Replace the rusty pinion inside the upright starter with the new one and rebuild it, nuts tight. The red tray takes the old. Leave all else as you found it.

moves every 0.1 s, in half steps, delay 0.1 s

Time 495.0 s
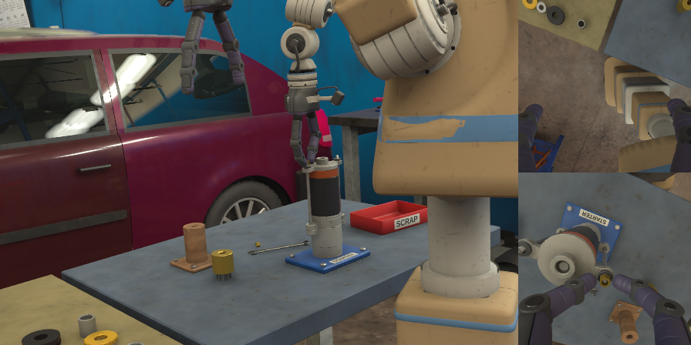C511 R521559577500600500432500427016t500483646i500516646e554469615 L484510482500600500543500590126t500575646i500426647e504437428

R502498501500608500500e498502499
R502500501500600500500e501492496
R503498499500564500500
hold
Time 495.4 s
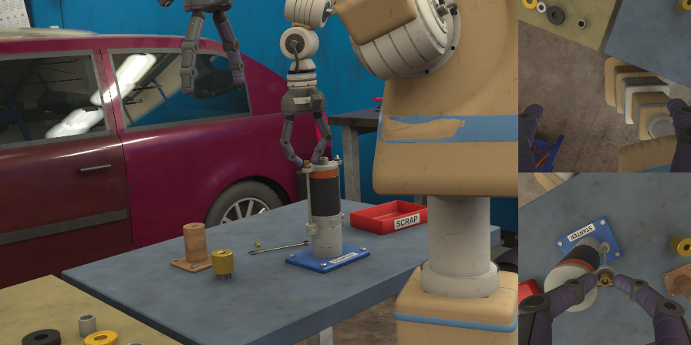C511 R521559577500600500400500492016t500483646i500516646e554468614 L484510482500600500543500590126t500575646i500426647e504438428

hold
hold
Rt500504500i500495500
hold
hold
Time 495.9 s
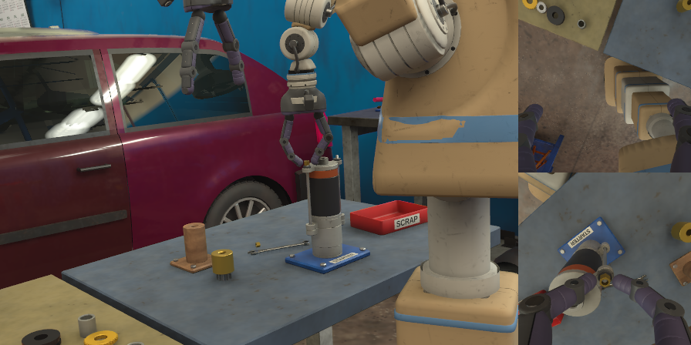C511 R521559577500600500400500496012t500485646i500514647e554468614 L484510482500600500543500590126t500575646i500426647e504438428

Rt500504500
Ri500500499
Rt500501500i500496499
Rt500503498i500491497
Rt500505497i500488495
R503500499500476500500
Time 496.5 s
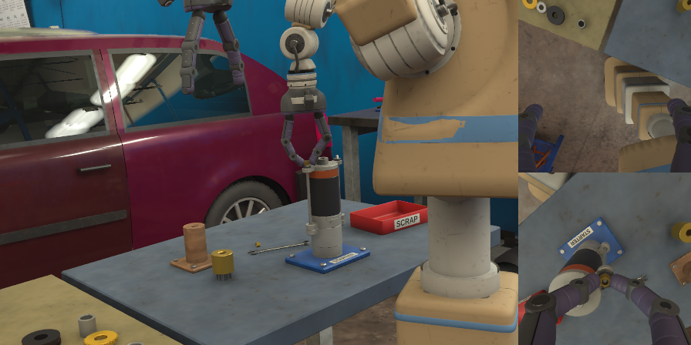C511 R521559577500600500400500496007t500488645i500511646e554468614 L484510482500600500543500590126t500575646i500426647e504438428

R503498499500434500500t500506498i500489496
R504498499500402500500e502488494
R504498499500392500500
R503498499500394500500
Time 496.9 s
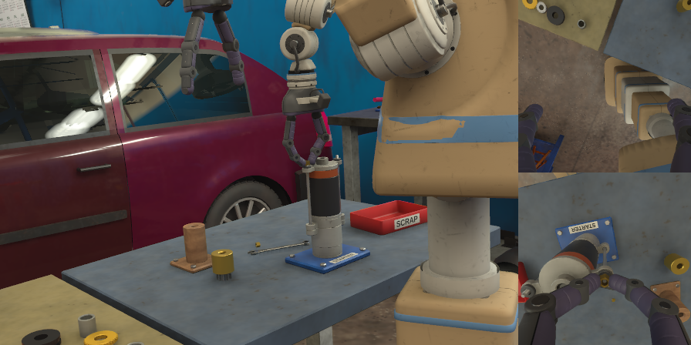C511 R521559577500600500420500439006t500488645i500511646e555466613 L484510482500600500543500590126t500575646i500426647e504438428

R503498499500390500500
R503498499500390500500e502488494
R504498499500394500500
R504498499500392500500
